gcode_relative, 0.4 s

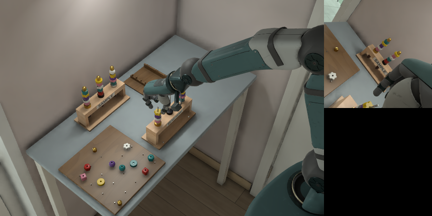R 552 135 164, 3 -8 -100, 94 35 0, 16, tips 15 25 124, 15 68 126, 6 44 74. Base. Camera -91 673 1090, 51 -44 -74, -64 -76 2

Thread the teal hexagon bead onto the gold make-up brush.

G91 G1 X-29.7 Y39.1 Z-59.2 A-0.9 B-0.4 C6.5 S15.7
